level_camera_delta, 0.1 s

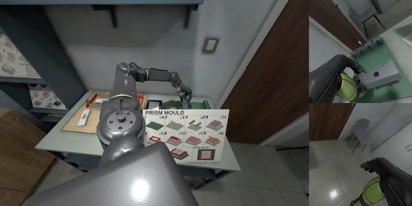R 436 219 -304, 0 100 0, 91 0 42, 96, tips 15 -12 123, 21 106 124, 4 106 125, -13 107 122, -28 104 102. L 226 512 572, 5 100 1, -100 5 -6, 25, tips 10 -26 124, 25 -64 125, 11 -67 126, -10 -43 56, -22 -42 51. Base. Head 66 43. Camera 1430, 0 69 73, 100 0 0

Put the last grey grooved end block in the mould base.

R500500499t500500500 L500500499500500500485t509457479i495521491m495523489r500500499l501500500 B500500500
